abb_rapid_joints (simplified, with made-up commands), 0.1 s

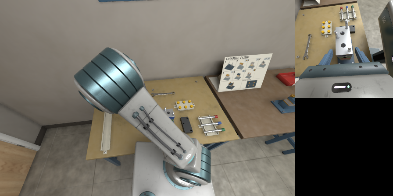R joints -73 34 -31 131 -26 49 -33, 340 114 188, 12 -70 -71, -99 -15 -1, 72. Torso joints 606. Base. Camera -3 153 808, 59 2 -80, 3 -100 0
MoveAbsJ [-73.4,34.2,-30.8,131.3,-26.2,48.9,-32.9], v10, fine, tool0;
g_MoveTo 72.2;
Set_torso [606.0];
Set_base [0.0,0.0,0.0];

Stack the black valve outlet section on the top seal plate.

MoveAbsJ [-74.3,32.7,-30.4,130.3,-25.6,51.6,-33.1], v60, fine, tool0;
